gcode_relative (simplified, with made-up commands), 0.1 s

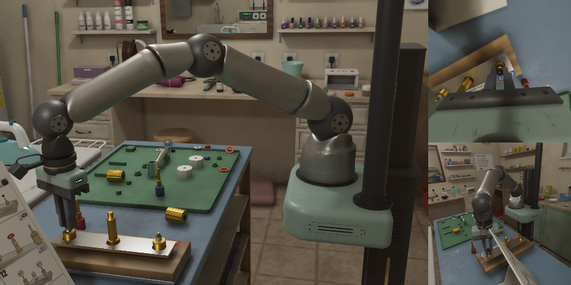R 567 428 84, 0 0 -100, 93 -36 0, 14. Base. Camera 48 1176 538, 24 -92 -32, -97 -24 -3

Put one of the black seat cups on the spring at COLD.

G91 G1 X0.0 Y0.0 Z0.0 A0.0 B0.0 C0.0 S25.4
